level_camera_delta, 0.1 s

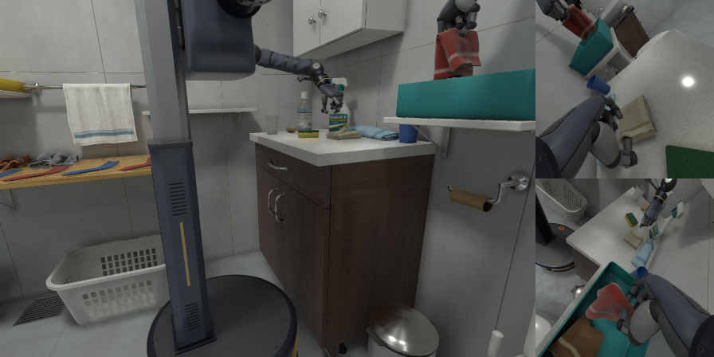R 493 -151 741, 11 95 -31, -31 32 89, 1, tips 17 35 106, 19 57 106, 6 45 63, -10 43 56, -22 42 51. L 279 39 1196, 10 99 5, -48 0 88, 24, tips 17 -20 106, 16 -75 108, 6 -43 74, -10 -40 66, -22 -39 59. Base. Camera 1000, -1 26 97, 100 3 0

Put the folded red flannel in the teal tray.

R510516479496500498499t502510494i501491496m500500500r500500500l501499501 L500500500500500500501t500500501i500500500m500500500r500500500l500500500
